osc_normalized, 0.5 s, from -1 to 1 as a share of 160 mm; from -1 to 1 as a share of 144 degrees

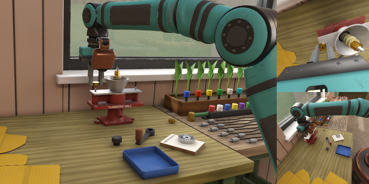R 842 328 153, 0 0 -100, 7 -100 0, 23. Camera -184 552 372, 91 -34 -23, -34 -94 7

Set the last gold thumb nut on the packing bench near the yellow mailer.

[-0.051, 0.357, -0.035, -0.001, 0.000, -0.237, 1.00]
